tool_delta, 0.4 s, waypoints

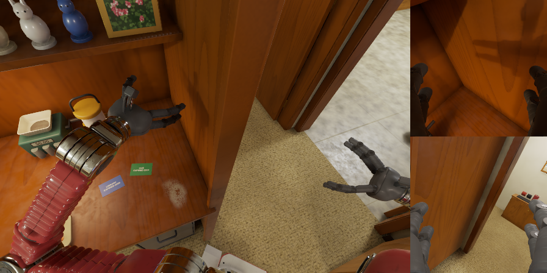R 421 526 284, -81 7 58, 52 -38 77, 126, tips 18 -74 147, 18 74 147, -18 74 147, -18 -74 147. L -123 384 397, 33 29 90, 88 26 -40, 126, tips 18 74 147, 18 -74 147, -18 -74 147, -18 74 147. Camera 756, 2 81 58, 100 -3 0

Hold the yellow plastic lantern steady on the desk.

R500500500 L492493497500500500500
